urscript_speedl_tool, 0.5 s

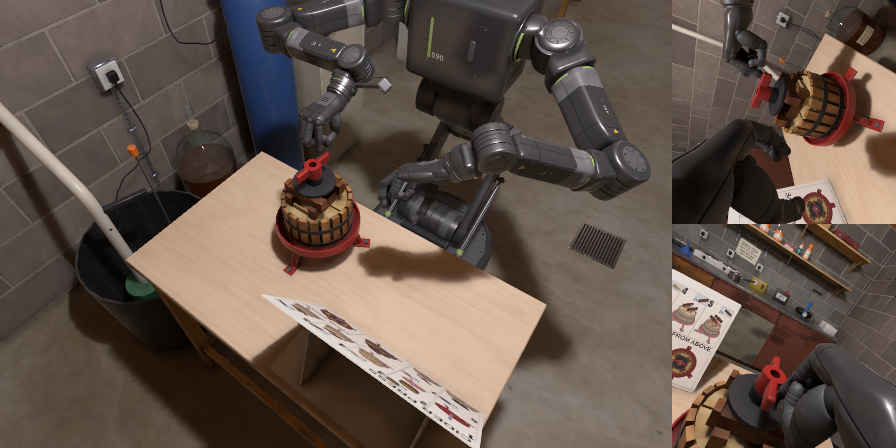R -60 676 752, -17 88 -44, -64 -44 -63, 0, tips 21 44 80, 17 47 124, 6 44 75, -10 40 66, -22 39 60. L 114 696 598, -36 87 -34, 82 12 -56, 51, tips 15 -14 124, 24 -80 125, 6 -80 125, -10 -40 66, -22 -39 60. Base. Camera 949, -2 78 63, 100 3 0

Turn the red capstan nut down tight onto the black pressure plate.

speedl(in_tool([0.045, 0.111, 0.066, 0.00, 0.00, 0.00]), a=5) # right
rq_move(255) # right
set_thumb([0.000, 0.000, 0.000]) # right
set_index([-0.001, 0.003, 0.001]) # right
set_middle([0.000, 0.000, 0.000]) # right
set_ring([0.000, 0.000, 0.000]) # right
set_little([0.000, 0.000, 0.000]) # right
speedl(in_tool([-0.001, 0.003, 0.001, 0.00, 0.00, 0.00]), a=5) # left
rq_move(120) # left
set_thumb([0.000, 0.000, 0.000]) # left
set_index([0.000, 0.000, 0.000]) # left
set_middle([0.000, 0.000, 0.000]) # left
set_ring([0.000, 0.000, 0.000]) # left
set_little([0.000, 0.000, 0.000]) # left
set_base([0.000, 0.000, 0.000])
